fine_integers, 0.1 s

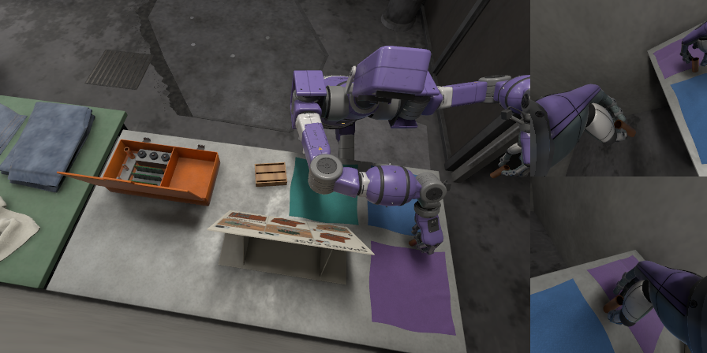R 554 162 53, 0 0 -100, 96 29 0, 32, tips 15 23 124, 23 70 126, 6 71 125, -10 40 66. L 363 429 182, 0 0 -100, -98 -20 0, 12, tips 14 -32 124, 23 -59 125, 6 -58 125, -11 -43 56. Base. Camera 786 -354 955, -46 1 -89, 1 100 1
55432,16193,5308,-18737,-25186,50,3215,1506,2320,12444,2331,7001,12577,607,7069,12508,-988,4016,6582,36312,42857,18227,-24348,19809,-1,1157,1398,-3231,12443,2318,-5936,12485,604,-5840,12542,-1075,-4318,5597,0,0,0

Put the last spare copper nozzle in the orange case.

55490,16199,5311,-18745,-25184,41,3129,1512,2460,12445,2330,6803,12576,606,6972,12506,-985,4016,6561,36307,42858,18245,-24347,19808,-1,22,1426,-4447,12107,2179,-5281,12218,591,-5288,12274,-1078,-4324,5599,1,-19,-1
